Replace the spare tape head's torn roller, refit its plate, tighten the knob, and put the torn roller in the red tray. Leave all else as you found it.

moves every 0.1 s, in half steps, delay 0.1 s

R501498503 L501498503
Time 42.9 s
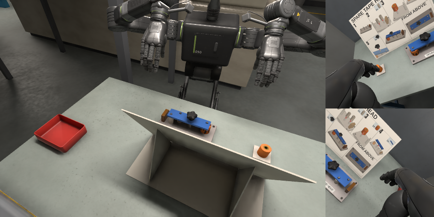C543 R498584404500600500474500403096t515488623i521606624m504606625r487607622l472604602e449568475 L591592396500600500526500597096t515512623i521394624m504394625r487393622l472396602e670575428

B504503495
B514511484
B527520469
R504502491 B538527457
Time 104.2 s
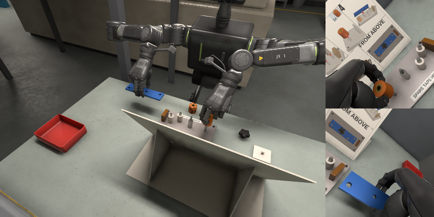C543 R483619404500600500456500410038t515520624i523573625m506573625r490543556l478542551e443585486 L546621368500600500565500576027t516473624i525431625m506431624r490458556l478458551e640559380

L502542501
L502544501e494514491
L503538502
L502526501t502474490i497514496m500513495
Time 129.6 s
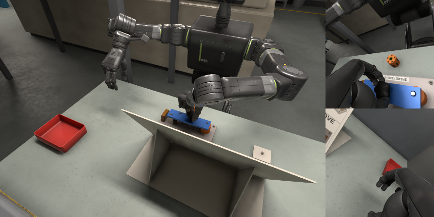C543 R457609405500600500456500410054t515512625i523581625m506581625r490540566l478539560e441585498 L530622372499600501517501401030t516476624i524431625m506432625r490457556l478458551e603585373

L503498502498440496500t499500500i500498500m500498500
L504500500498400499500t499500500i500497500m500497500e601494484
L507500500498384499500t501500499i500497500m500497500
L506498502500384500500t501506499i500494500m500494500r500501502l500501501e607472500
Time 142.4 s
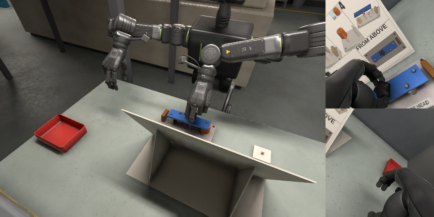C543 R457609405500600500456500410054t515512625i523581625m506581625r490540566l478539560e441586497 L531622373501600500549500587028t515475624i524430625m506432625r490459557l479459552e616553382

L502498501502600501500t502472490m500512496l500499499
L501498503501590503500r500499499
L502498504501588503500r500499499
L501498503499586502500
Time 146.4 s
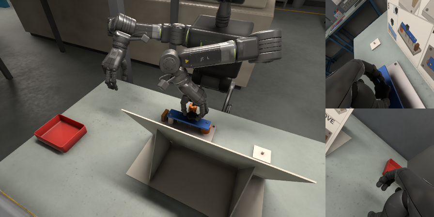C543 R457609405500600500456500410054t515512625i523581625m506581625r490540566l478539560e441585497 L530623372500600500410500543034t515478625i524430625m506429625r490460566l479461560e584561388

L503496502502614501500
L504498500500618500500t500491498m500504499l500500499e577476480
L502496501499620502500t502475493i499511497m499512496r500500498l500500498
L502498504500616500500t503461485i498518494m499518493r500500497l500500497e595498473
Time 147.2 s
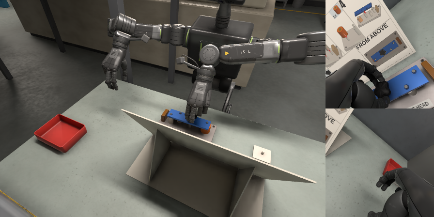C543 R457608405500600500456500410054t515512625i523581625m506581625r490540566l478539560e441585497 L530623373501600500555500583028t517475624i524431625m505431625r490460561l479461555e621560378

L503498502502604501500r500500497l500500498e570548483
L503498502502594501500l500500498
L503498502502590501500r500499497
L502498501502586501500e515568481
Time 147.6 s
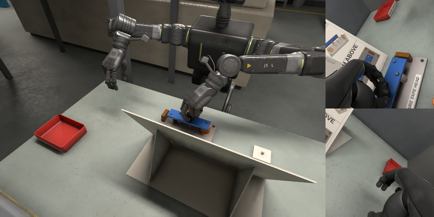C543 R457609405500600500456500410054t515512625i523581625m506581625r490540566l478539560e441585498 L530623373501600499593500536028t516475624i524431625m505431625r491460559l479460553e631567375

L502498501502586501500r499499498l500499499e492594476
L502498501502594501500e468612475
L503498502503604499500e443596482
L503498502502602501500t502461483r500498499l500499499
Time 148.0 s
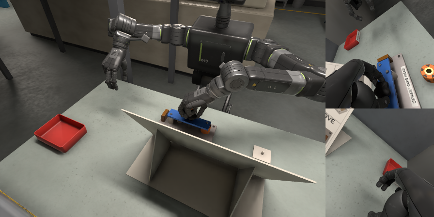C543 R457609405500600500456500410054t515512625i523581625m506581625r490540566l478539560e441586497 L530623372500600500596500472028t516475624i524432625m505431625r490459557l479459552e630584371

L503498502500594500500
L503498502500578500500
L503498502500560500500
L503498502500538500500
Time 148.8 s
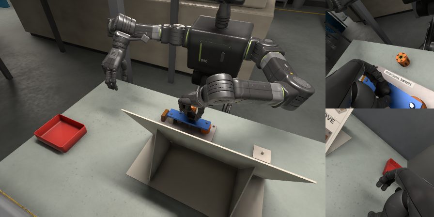C543 R457609405500600500456500410054t515512625i523581625m506581625r490540566l478539560e441586497 L530623372500600501553501415028t520475624i523432625m506433625r490457556l478459551e612593371

L505498503498500499500t497481495i499510498m500509497
L505498503498498499500t501500500i500499500m500501500
Lt500501500m500499500
Lt500501500i500498500m500498500
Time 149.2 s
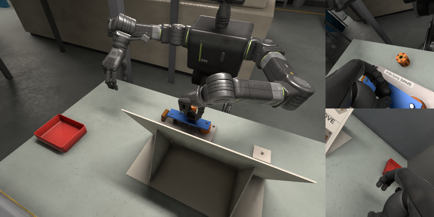C543 R457609405500600500456500410054t515512625i523581625m506581625r490540566l478539560e441586497 L530623373500600500554500416031t520477625i523431626m505432625r490457556l478459551e612593371

Lt500501500i500498500m500498500
Lt501502500i500497500m500497500
Lt499508500i500492500m500491500r500501502l501502502
Lt497510500i500489500m501488500r500502506l500502505
Lt496508500i500493500m501492500r500501504l500501504
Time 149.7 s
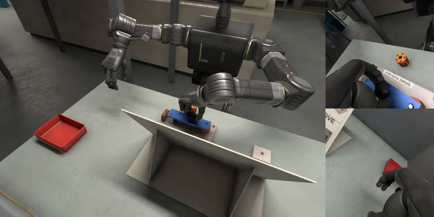C543 R457609405500600500456500410054t515512625i523581625m506581625r490540566l478539560e441586497 L531623373500600500554500416039t520481625i523426626m505426626r490457556l479459551e612593371

Lt497503500r500501503l500501503
Lr500500502l500500502
Lt499500500
Lr500500502l501500502
Lr500500502l501501502
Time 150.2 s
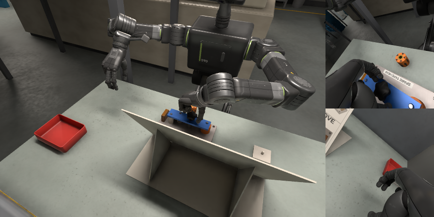C543 R457609405500600500456500410054t515512625i523581625m506581625r490540566l478539560e441586497 L530623373500600500554500416054t515488625i523419626m506418626r490459563l478461557e612593371

R506498502 L502494501r500500502l500500502
R522500500 L502480501r500500502l500500502
R543502499500498500500 L506462499500498500500e499476502
R573504497500496500500 L519444496500492500500r500501501e513468501
R598508496500494500500 L537438490500484500500e532468499
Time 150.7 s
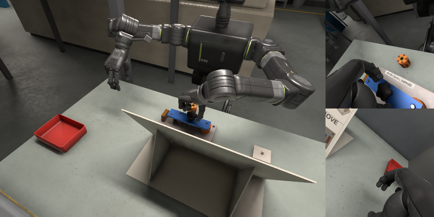C543 R461609405500600500456500410054t515512625i523581625m506581625r490540566l478539560e441585496 L530619372501600500554500416054t515488625i523419626m506418626r490459565l478461560e611591371

R611510493500492500500 L560452484499474502500e566482497
R611512493500492500500 L579476477500466500500e589496498
R611510493500492500500 L586486474500462500500e598502503
R613510494500492500500 L587488475500462500500e596502509
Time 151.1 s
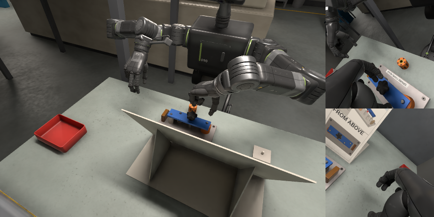C543 R482612403500600500461500408054t515512625i523581625m506581625r490540566l478539560e443583486 L541610369500600500568499426054t515488625i523419626m506418626r490460566l479461560e624587370

R612510496500492500500 L586486477500464500500e596502517
R612512496500494500500 L586488477500462500500e591500521
R610512495500494500500 L584488476500462500500e590502527
R608512495500492500500 L583488475500462500500e585504531
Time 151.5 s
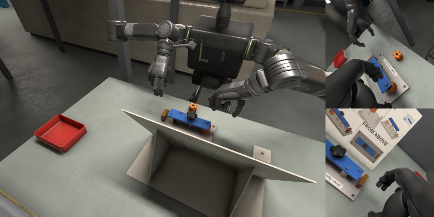C543 R505614402500600500465500406054t515512625i523581625m506581625r490540566l478539560e449580470 L559608363500600500585499447054t515488625i523419626m506418626r490460566l479461560e644587373

R608512495500492500500 L584488476500464500500e578500534
R605514496498494499500 L583488477500462500500
R592524497498494499500 L583488477500462500500
R569534499 L581488478500464500500
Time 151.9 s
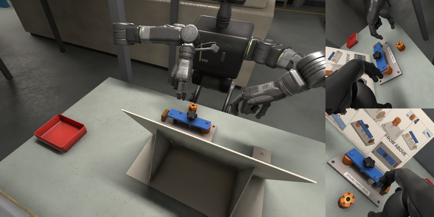C543 R530618400500600499470499404054t515512625i523581625m506581625r490540566l478539560e463577448 L578606357500600500597500476054t515488625i523419626m506418626r490460566l479461560e665588382

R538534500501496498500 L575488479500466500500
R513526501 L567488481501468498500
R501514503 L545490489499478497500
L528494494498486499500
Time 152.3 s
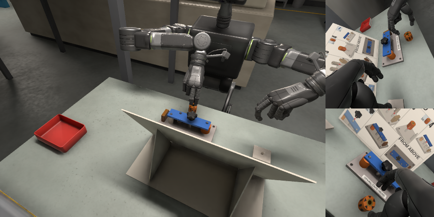C543 R537625399500600500472500404054t515512625i523581625m506581625r490540566l478539560e467579444 L593604352500600501600500499054t515488625i523419626m506418626r490460566l479461560e675589389

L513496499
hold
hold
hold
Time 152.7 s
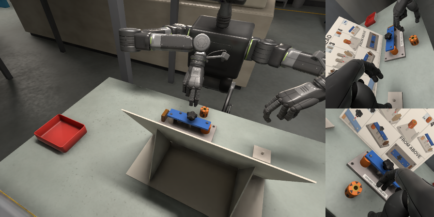C543 R537625399500600500472500404054t515512625i523581625m506581625r490540566l478539560e467579444 L596604351500600500600500503054t515488625i523419626m506418626r490460566l479461560e676589390

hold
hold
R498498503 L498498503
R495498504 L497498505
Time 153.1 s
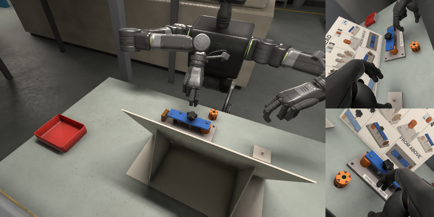C543 R537625399500600500473500404054t515512625i523581625m506581625r490540566l478539560e467579444 L596604351500600500600500503054t515488625i523419626m506418626r490460566l479461560e676589390

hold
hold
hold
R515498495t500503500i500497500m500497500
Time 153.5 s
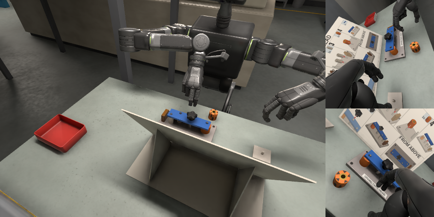C543 R536625400500600500473500404054t515512625i523581625m506581625r490540566l478539560e466579444 L596604352500600500600500503054t515488625i523419626m506418626r490460566l479461560e676589390

R536500485t500507500
R563500472t500502500i500498500m500498500
R583502463t500506499i500497499m500497499
R583506463t500499500i500499500m500499500
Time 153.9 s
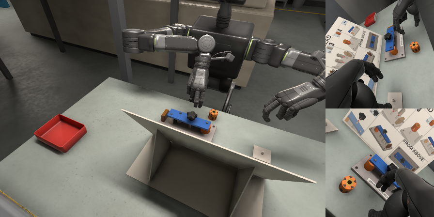C543 R545625395500600500473500404047t515516625i523579625m506579625r490540566l478539560e477579435 L596604352500600500600500503054t515488625i523419626m506418626r490460566l479461560e676589390

R572514470
R541532484
R515546495t500503500i500498500m500498500
R499546502t500509500i500492500m500492500
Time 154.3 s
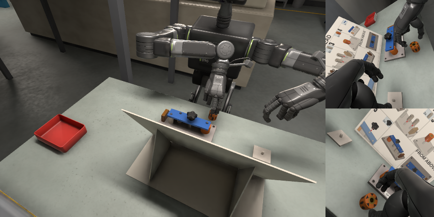C543 R558629389500600500473500404047t515516625i523578625m506578625r490540566l478539560e486580430 L596604352500600500600500503054t515488625i523419626m506418626r490460566l479461560e676589390

R498532503t500512500i500488500m500488500
R498516503t500511500i500488500m500488500
Rt500507498i500498499m500498499r500501499l501500499
Rt502522492i499493497m500493496r500501498l501500497
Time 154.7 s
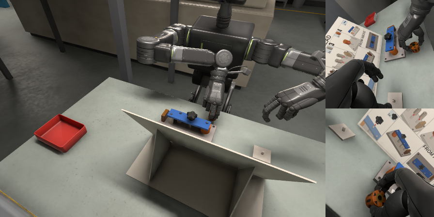C543 R558636389500600500473500404030t515524625i524569626m506569626r490540566l478539560e486584429 L596604352500600500600500503054t515488625i523419626m506418626r490460566l479461560e676589390

Rt504536485i498486495m499486493r500500497
R499496502t504536484i498483494m499483492r500500497l501500497
R499480502t504537484i497479494m499480492r500500497
R496460502i497479493m500480492r500500497l501500498
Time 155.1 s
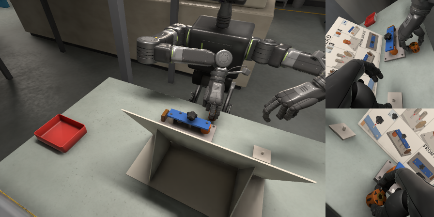C543 R558636389500600500473500404027t516528623i524569625m505569624r490540563l479539557e486584429 L596604352500600500600500503054t515488625i523419626m506418626r490460566l479461560e676589390

R484436506499502502500r500500497l500500498
R468422513497504501500l500500498
R439436525497506501500t504536484i498480494m500482493r500501497l500501498
R413462532497508501500
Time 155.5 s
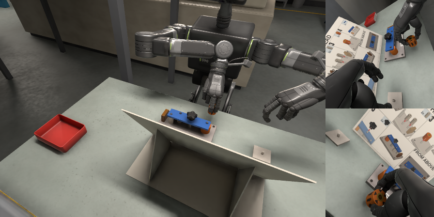C543 R553623391500600499471499404026t515527624i524569625m505569624r490540559l479539554e481576434 L596604352500600500600500503054t515488625i523419626m506418626r490460566l479461560e676589390

R395482537497508501500t503535485i498481494l500501498
R390490539497510501500t503534486i497482494m500483493r500501499
R389494540496510502500t503533486r500501499l500501499
R391496540498510503500t503532487r500501499
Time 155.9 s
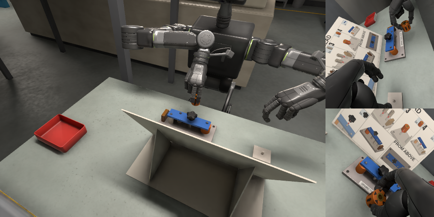C543 R535620397500600497466497406026t515527624i524569625m505569625r490541557l478541552e467576444 L595604352500600500600500503054t515488625i523419626m506418626r490460566l479461560e676589390

R391496540498510503500
R391494540497510501500
R390494539496510502500m501484494r499501499
R393494538496510502500
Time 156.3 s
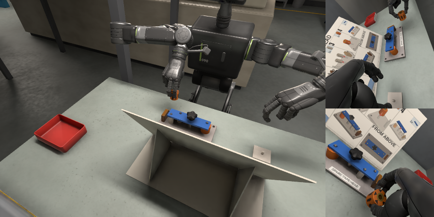C543 R513619405498600495459494409027t515527624i524569625m505569625r490542556l478541551e452579464 L596604352500600500600500503054t515488625i523419626m506418626r490460566l479461560e676589390

R390494539496510502500
R390494539496510502500
R390496534498510503500
R389496529498510503500
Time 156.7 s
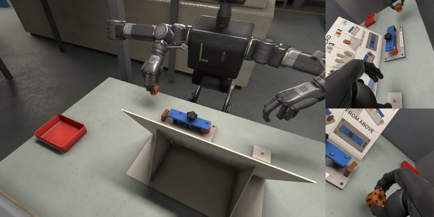C543 R487619413496600492452491413027t515527624i524569625m506569625r489542556l478541551e442586494 L596604352500600500600500503054t515488625i523419626m506418626r490460566l479461560e676589390

R387496520496510502500t503531488i498483495r500501500
R386496510496508502500
R385498498498508503500
R390498486498508503500
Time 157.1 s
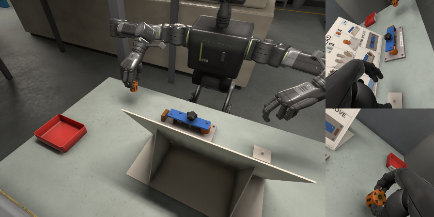C543 R467618417494599490447489416027t515527624i524569625m506569625r490543556l478541551e441589508 L595604352500600500600500503054t515488625i523419626m506418626r490460566l479461560e676589390

R391498473497508501500e501500517
R397498460497506501500
R400498445496506502500
R409502435
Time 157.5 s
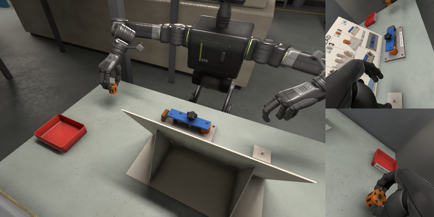C543 R441618411493599490443487419027t515527624i525569625m507569625r490543556l478541551e441590510 L595604352500600500600500503054t515488625i523419626m506418626r490460566l479461560e676589390

R416502423498504503500
R426500415
R435500409
R440500405
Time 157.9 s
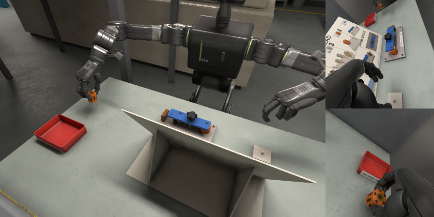C543 R426619397492599489441487420027t515527624i525569625m507569625r490543556l478541551e441590500 L595604352500600500600500503054t515488625i523419626m506418626r490460566l479461560e676589390

R442502401t503530489m499484494
R447502402
R452502408
R457500418
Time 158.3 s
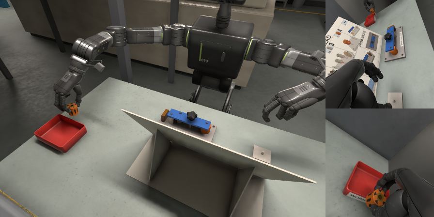C543 R411620375492599490441487420027t515527624i524568625m506569625r490543556l478541551e446590473 L595604352500600500600500503054t515488625i523419626m506418626r490460566l479461560e676589390

R470498440
R484498461
R495498482
hold
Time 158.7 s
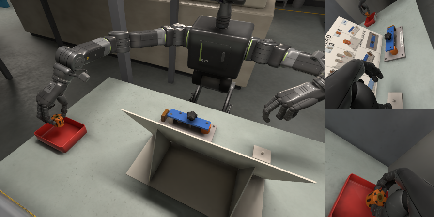C543 R405621365492599489441486420027t515527624i524568625m506569625r490543556l478541551e451589462 L595604352500600500600500503054t515488625i523419626m506418626r490460566l479461560e676589390

hold
hold
hold
hold
R504496500
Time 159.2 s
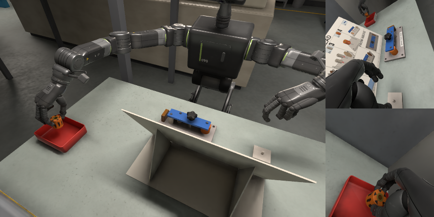C543 R404621364491599489441486420027t515527624i524568625m506569625r490543556l478541551e452589461 L595604352500600500600500503054t515488625i523419626m506418626r490460566l479461560e676589390

R504496500
hold
hold
R502514501
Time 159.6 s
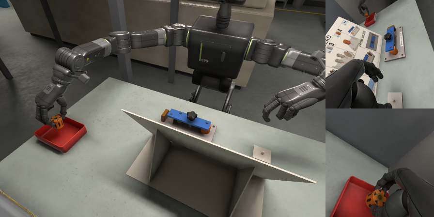C543 R405621363491599489442486420027t515527624i524568625m506569625r490543556l478541551e452589461 L595604352500600500600500503054t515488625i523419626m506418626r490460566l479461560e676589390

R502532501
R501552503
R500556504
R501548503
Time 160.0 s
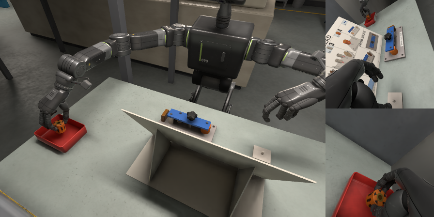C543 R405629363491599489441486420027t515527624i524568625m506569625r490543556l478541551e451592461 L595604352500600500600500503054t515488625i523419626m506418626r490460566l479461560e676589390

R501532503t503524492i497487496m500489496
R501514503t501508498i499496499m500496499
R501506503t500499500i500501500m500501500
Rt500499500i501501500m500501500
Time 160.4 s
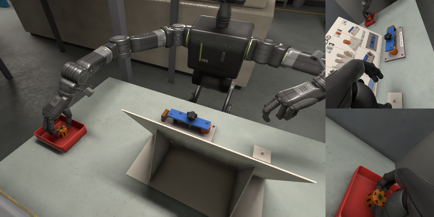C543 R405635363491599489442485420028t515526624i524569625m506569625r490543556l478541551e451596462 L595604352500600500600500503054t515488625i523419626m506418626r490460566l479461560e676589390

Rt500498500i500501500m500501500
R501500503t500498500i500501500m500502500
Rt500493500i500505500m500505500r500499501l500499501
Rt500489500i499511500m500511500r500500503l500499504
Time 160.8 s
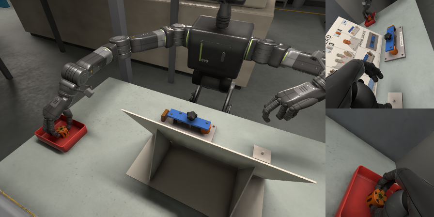C543 R405635363491599489441486420036t515522624i525573625m506573625r490543556l478541551e451596462 L595604352500600500600500503054t515488625i523419626m506418626r490460566l479461560e676589390

Rt500492500i499509500m500508500r500498506l500499503
R501496503i499503500m500503500r500499503l501499505
R500496504i500499500r500497504l501499504
Rr500499505l501499504
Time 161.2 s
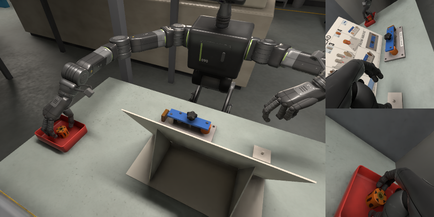C543 R405635363491599489441486420051t515514624i524580625m506581625r490541561l478540556e451596462 L595604352500600500600500503054t515488625i523419626m506418626r490460566l479461560e676589390

R501496503
Rr500500502
Rr500500501
R501488503
R501470503
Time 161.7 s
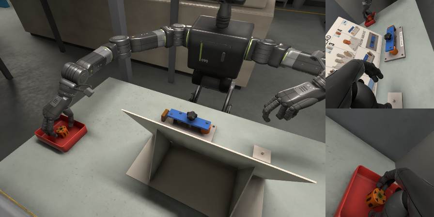C543 R405635364491599489441486420051t515514624i524580625m506580625r490540566l479539559e451596462 L595604352500600500600500503054t515488625i523419626m506418626r490460566l479461560e676589390

R501442503
R502412504
R508394517t500494500i500506500m500505500
R518396538t500490500i500510500m500509500
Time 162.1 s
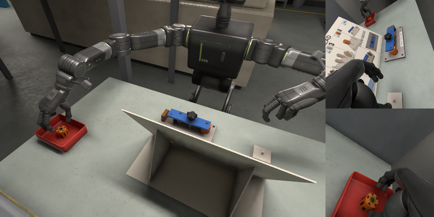C543 R405625364491599489441486420051t515514624i524580625m506580625r490540566l479539559e451591462 L595604352500600500600500503054t515488625i523419626m506418626r490460566l479461560e676589390

R527412558
R531432567e474470566
R527452562
R520468543
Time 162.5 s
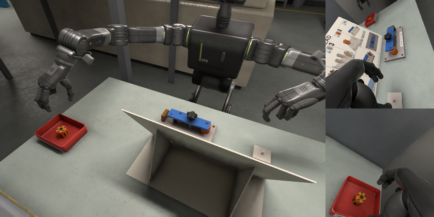C543 R410607373491599488441485420069t515505624i524589625m506589625r490540566l479539559e447583472 L596604352500600500600500503054t515488625i523419626m506418626r490460566l479461560e676589390

R513484525
L500498500
hold
hold
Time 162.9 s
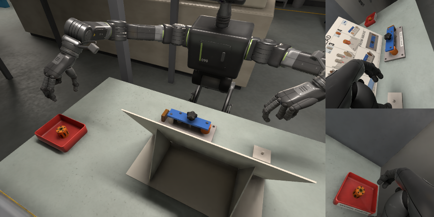C543 R413602379491599489441485420070t515504624i524589625m506589625r490540566l479539559e445582478 L595604352500600500600500503054t515488625i523419626m506418626r490460566l479461560e676589390

hold
hold
hold
hold
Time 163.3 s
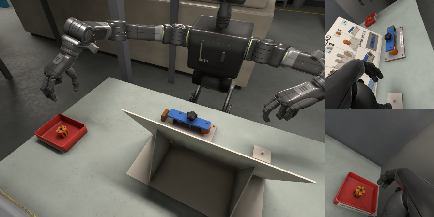C543 R413602379491599489441486420070t515504624i524589625m506589625r490540566l479539559e445582478 L595604352500600500600500503054t515488625i523419626m506418626r490460566l479461560e676589390

hold
hold
hold
hold
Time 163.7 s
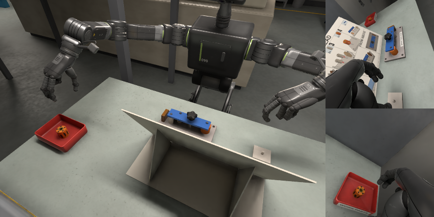C543 R413602379491599489441486420070t515504624i524589625m506589625r490540566l479539559e445582478 L595604352500600500600500503054t515488625i523419626m506418626r490460566l479461560e676589390

done
